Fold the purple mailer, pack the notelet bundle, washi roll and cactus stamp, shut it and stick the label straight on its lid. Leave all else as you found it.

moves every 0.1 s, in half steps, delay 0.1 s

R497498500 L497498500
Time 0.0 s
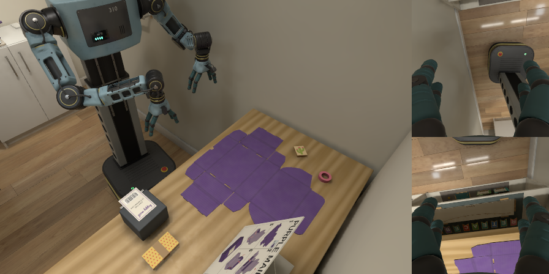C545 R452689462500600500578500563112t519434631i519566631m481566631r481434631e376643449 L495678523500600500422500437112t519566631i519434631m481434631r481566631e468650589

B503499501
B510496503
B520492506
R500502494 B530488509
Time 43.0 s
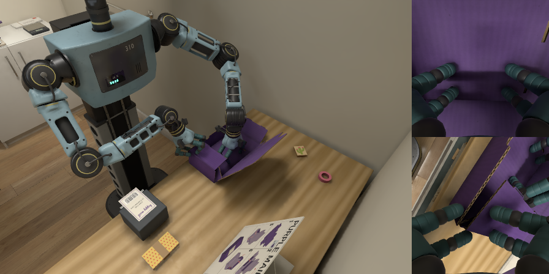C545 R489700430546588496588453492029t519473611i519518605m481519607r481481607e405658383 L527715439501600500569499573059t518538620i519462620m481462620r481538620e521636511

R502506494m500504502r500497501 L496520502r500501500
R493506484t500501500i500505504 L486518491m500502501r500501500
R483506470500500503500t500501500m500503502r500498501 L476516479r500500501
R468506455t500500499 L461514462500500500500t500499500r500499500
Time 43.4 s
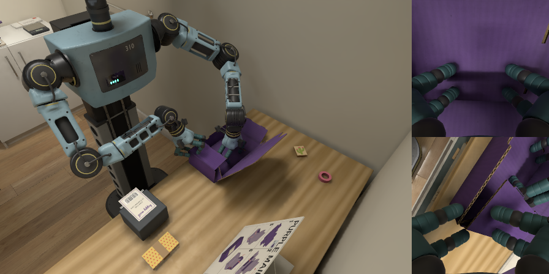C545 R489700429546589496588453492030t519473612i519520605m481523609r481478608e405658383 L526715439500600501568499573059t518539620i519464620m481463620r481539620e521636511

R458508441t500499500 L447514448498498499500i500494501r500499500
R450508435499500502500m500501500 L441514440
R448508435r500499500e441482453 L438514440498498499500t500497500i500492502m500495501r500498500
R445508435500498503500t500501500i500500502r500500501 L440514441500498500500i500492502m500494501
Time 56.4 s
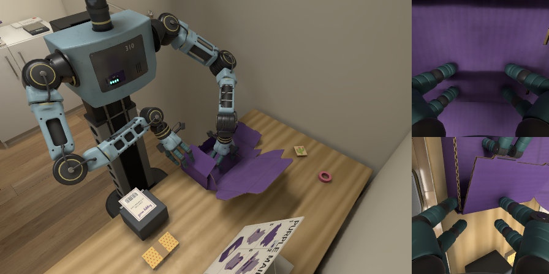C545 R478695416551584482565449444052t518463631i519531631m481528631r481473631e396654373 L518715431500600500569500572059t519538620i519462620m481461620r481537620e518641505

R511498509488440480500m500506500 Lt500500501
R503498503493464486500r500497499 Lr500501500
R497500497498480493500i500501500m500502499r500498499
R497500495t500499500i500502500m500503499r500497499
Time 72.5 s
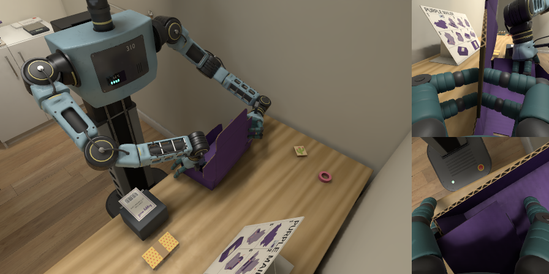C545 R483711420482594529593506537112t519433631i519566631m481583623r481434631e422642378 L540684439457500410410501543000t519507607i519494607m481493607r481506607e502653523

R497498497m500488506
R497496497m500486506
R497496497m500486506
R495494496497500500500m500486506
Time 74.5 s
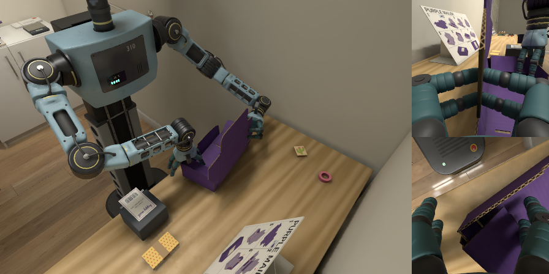C545 R479703417500599513593495537112t519433631i519566631m481567631r481434631e415640369 L540684439457500410410500543000t519507606i519494607m481493608r481506608e502653523

R490444494492502488500
R491438495493502489500
R493438496495506488500m500496502
R493442496497510485500m500500501
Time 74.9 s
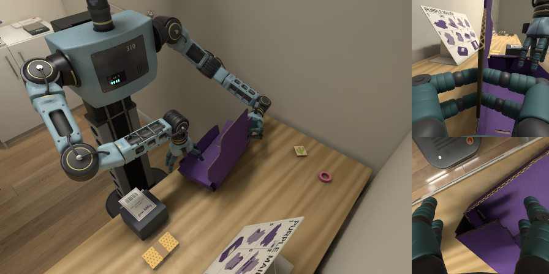C545 R478695416507599509592490537112t519434631i519566631m481565631r481434631e413637366 L540684439457500410410500543000t519507606i519494607m481493608r481506608e502653523

R494450498500514482500m500501500e481484479
R494460498503516481500
R496470499504514485500m500501499
R497482500503510490500
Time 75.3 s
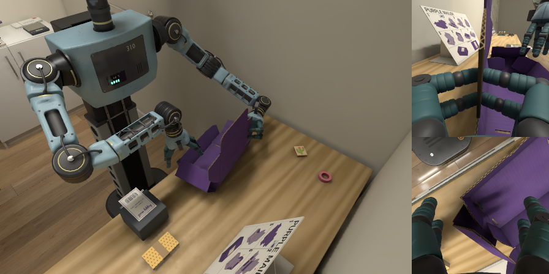C545 R478686416517598507593481531112t519434631i519566631m481565632r481434631e410635362 L540684439457500410410500543000t519507606i519494607m481493608r481506608e502653523

hold
hold
hold
hold
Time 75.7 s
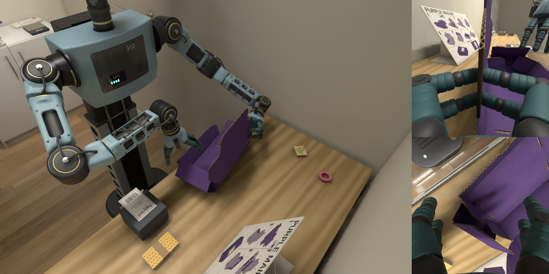C545 R478684416522597508594477527112t519434631i519566631m481566631r481434631e408635361 L540684439457500410410500543000t519507606i519494607m481493608r481506608e502653523

hold
hold
R494500500 Lt500492493m500510494r500486485
R493500502
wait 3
R490500487504482493500t500502500i500497500m500497500r500502500
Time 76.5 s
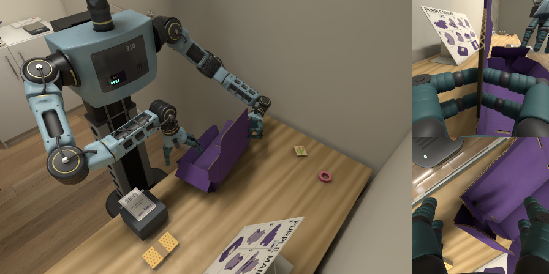C545 R477684416522597508594477527112t519434631i519566631m481566631r481434631e408635361 L540684439457500410410500543000t519507606i519494607m481493608r481506607e502653523

R482502472509462484500t500505500i500494500m500495500r500505500 L497500500501500498500
R474506457515442473500m500495500
R469512450520432467500t500504500r500504500
R472516453525434464500t500504501i500492502m500492502r500507502 L497500500501500498500
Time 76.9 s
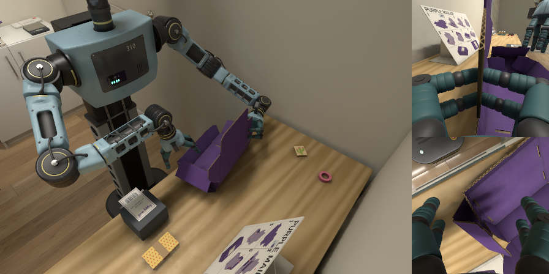C545 R475685413526595515586470540107t519438632i519562631m481562631r481438631e400634358 L540684439457500410410500543000t519507606i519494607m481493608r481506608e502653523

R475518461528442464500t500500499i500499500m500499500r500499500 L497502500503500497500
R478520471531454463500t500504501i500491502m500492502r500507502 L499502502
R480524478535462464500t500498499i500502499m500502499r500497499
R480528483538470464500t500499499i500503499m500503499r500498498 L497502503
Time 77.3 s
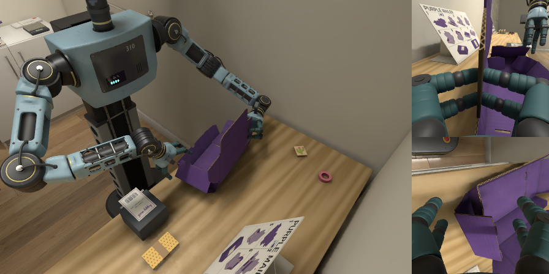C545 R471687407535585539561447560100t519441632i519557632m481557632r481442632e383632354 L540684439457502410410501543000t519507606i519494607m481493608r481506608e502653524

R485532487542476465500r500497498
R491534495545482465500 L495502503
R499536502548488465500 L495502503501500498500
R504532511544492466500 L493502505
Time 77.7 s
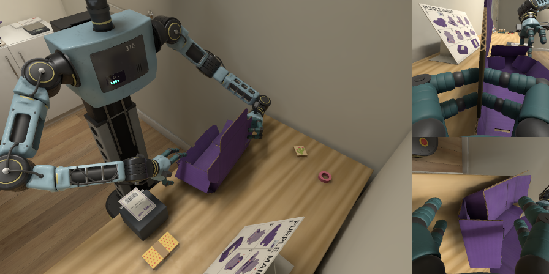C545 R469692405541566563540425553103t519440631i519559631m481560631r481440631e374636356 L539684439457502410410501543000t519507606i519494607m481493608r481506608e502653524

R508524515537496471500 L493502505
R509510518524498481500 L492502506
R508496515 L492502506
R509488518500500500500
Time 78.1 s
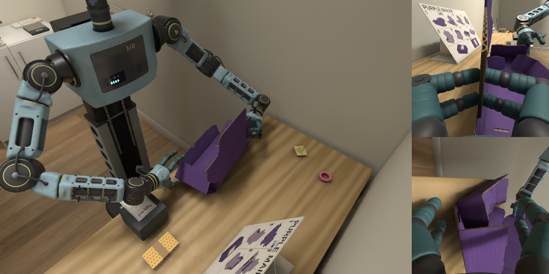C545 R470696407547543577525410535104t519440631i519560631m481560631r481440631e373645362 L539684439457503410410502543000t519507606i519494607m481493608r481506607e502653525

R510486522493500505500 L493502505
R513488524488500508500e521482484 L496502505502500501500
R515488526484500510500t500502500i500498500m500499500r500502500
R515492526481500510500t500506502i500493502m500493502r500508502 L497502503
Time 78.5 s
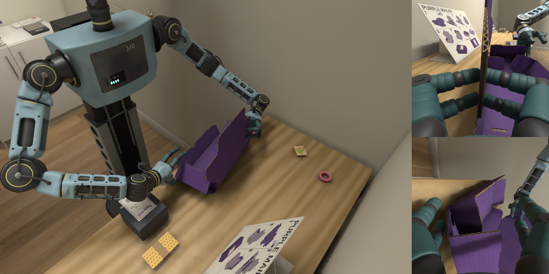C545 R472694410547545576525411537104t519440631i519560631m481560631r481440631e374644361 L538684440457503410410502543000t519507606i519494607m481493608r481506607e501653526

R515496526480498512500t500510502i500486503m500486503r500515503 Li500511492m500511492r500486484
R517502527478498513500t500515503i500477503m500477503r500525503
R515506526477498515500t500509501i500485501m500485501r500517502
R513508524478500513500t500502499i500496499m500497499r500506500
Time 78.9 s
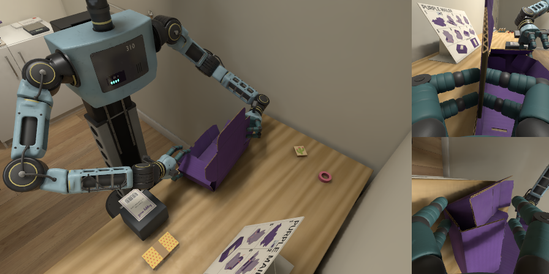C545 R475694414543556571531417546081t519450633i519547634m481548634r481450633e379641359 L538684440457503410410501543000t519507606i519494607m481493608r481506607e501653526

R510508519480500512500t500491498i500514497m500514497r500487497
R507506514t500491498m500514497r500483496
Rr500485496
Rr500495499
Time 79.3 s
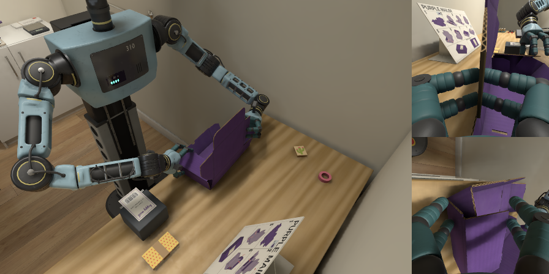C545 R477696417539566564536425555087t519447632i519550632m481551632r481448632e385639358 L538684440457503410410501543000t519507606i519494607m481493608r481506607e501653526

hold
Rr500503501
Ri500501500r500504501
R494500495504500498500t500495500i500506500m500505500r500498501
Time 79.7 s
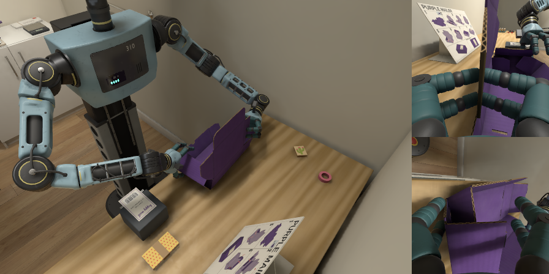C545 R477696418539567564537426556093t519445631i519554631m481555631r481441630e386639358 L538684440457503410410501543000t519507606i519494607m481493608r481506607e501653526

R488498487512502492500
R478494474521506491500 L499504502
R468490463526514493500m500502500
R457484461533528510500
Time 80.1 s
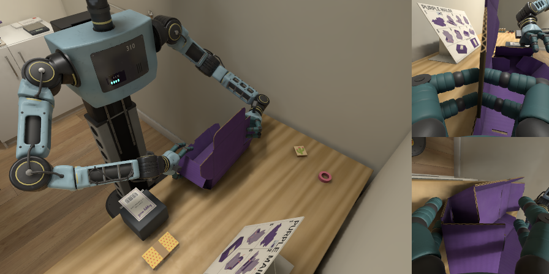C545 R475695416541563566535422552103t519440631i519560631m481559631r481440631e382640358 L538684440457503410410501543000t519507606i519494607m481493608r481506607e501653526

R445476466541548532500
R444474471547564550500e425462487 L497504503
R452482473548574558500e433456486
R466496472547580563500e453458487 Lt500492494i500510493m500511492
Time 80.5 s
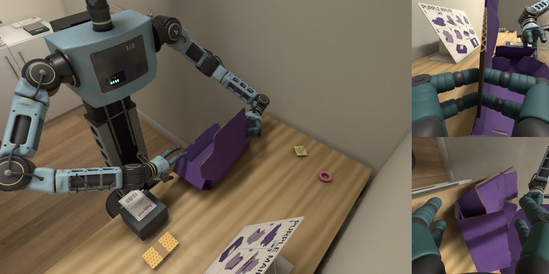C545 R468692410549554568554420525104t519440631i519560631m481560631r481439631e370637357 L538684440457503410410501543000t519507606i519494607m481493608r481506607e501653526

R479512472544580563500
R491524474544582563500
R499534483545584564500
R505538494546580557500
